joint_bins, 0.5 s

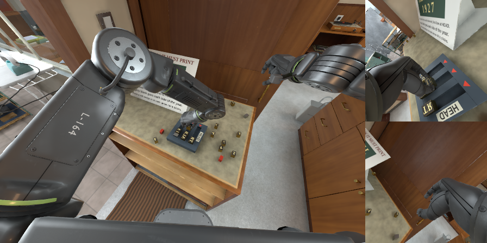R joints 125 72 -110 127 48 -60 68, 541 -267 313, 47 0 -88, 88 0 47, 19, tips 12 17 104, 12 61 105, 6 36 63, -9 34 55, -18 32 50. L joints 113 -11 -132 85 102 -80 149, 492 -11 80, 0 -1 -100, -42 -91 1, 9, tips 13 -24 104, 13 -53 105, 6 -38 53, -8 -35 47, -18 -35 43. Torso joints 733. Base. Camera 131 1 539, 64 3 -76, 5 -100 0

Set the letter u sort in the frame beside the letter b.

128 128 128 128 128 128 128 60 128 128 128 128 128 128 128 128 128 128 128 128 128 128 128 128 129 128 129 128 128 128 0 128 128 128 128 128 128 128 128 128 128 128 128 128 128 128 128 128 128 128
